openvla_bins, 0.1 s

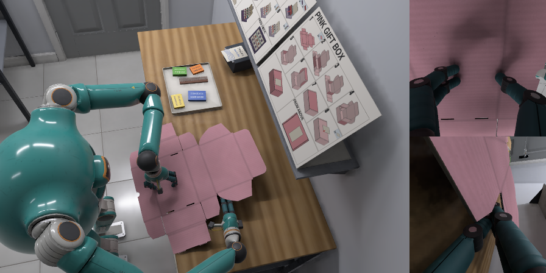R 80 261 1347, -12 -58 81, 3 -82 -58, 0, tips 0 23 143, 12 24 158, -12 22 157. L -167 194 1364, 12 47 87, -97 26 -1, 59, tips 0 38 145, 12 -38 146, -12 -37 146. Base. Camera 2120, 7 -51 -86

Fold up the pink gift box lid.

128 127 127 132 127 127 0 128 128 128 128 128 128 128 128 128 129 128 128 126 120 133 121 128 128 128 128 128 128 128 128 128 128 128 128
